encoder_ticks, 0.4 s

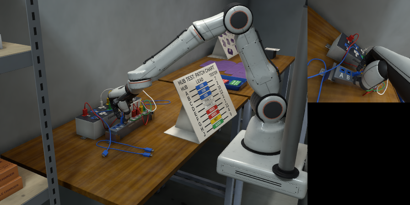R joints -30 19 110 -80 52 76, 647 159 956, 9 -27 -96, 95 -27 17, 12, tips 22 43 176, 22 90 178, 9 62 106, -14 57 94, -31 56 85. Torso joints 506. Base. Camera -199 1270 1560, 49 -80 -36, -85 -52 1
1712,2264,3302,1134,2644,2907,12,22,43,176,22,90,178,9,62,106,-14,57,94,-31,56,85,506,0,0,2048

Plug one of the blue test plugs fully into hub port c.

1707,2257,3288,1148,2659,2879,15,22,41,177,22,89,178,9,62,107,-14,58,93,-30,56,84,506,0,0,2048
